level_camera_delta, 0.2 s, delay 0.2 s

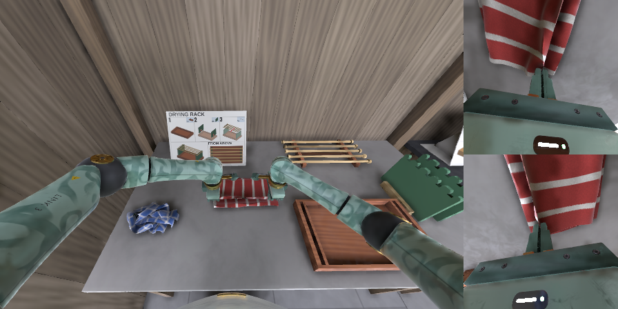R 173 619 371, -1 100 8, -3 -8 100, 2. L -73 616 367, -1 100 9, 4 9 -100, 2. Base. Head 0 44. Camera 664, 0 69 72, 100 0 0

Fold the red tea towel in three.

R500493487499500500538 L500493488499500500542 B500500500
